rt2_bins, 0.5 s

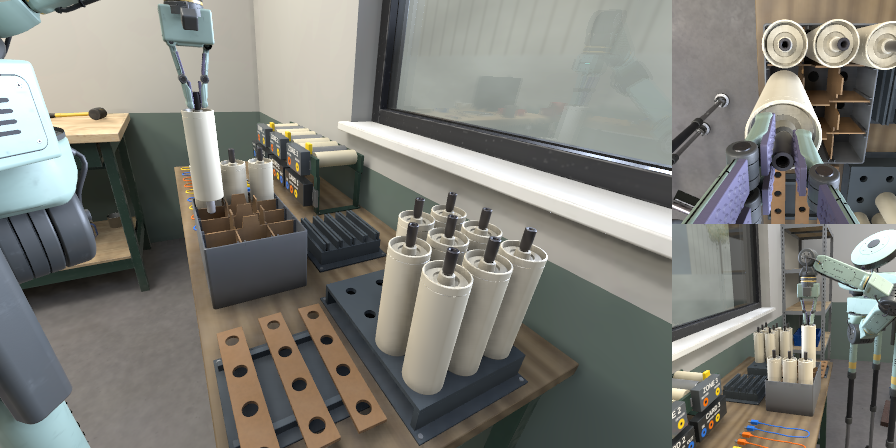R 585 6 338, 0 1 -100, 64 -77 0, 12. Base. Camera -2 -407 403, 88 18 -44, 22 -97 5

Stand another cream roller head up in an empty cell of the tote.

0 128 128 106 128 128 128 255 128 128 128
